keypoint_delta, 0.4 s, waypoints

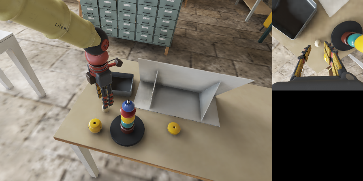R -109 518 406, 0 100 -1, 62 0 -78, 52. Camera 604, 5 74 67, 100 -6 0

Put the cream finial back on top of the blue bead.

R500542500501500501501500501
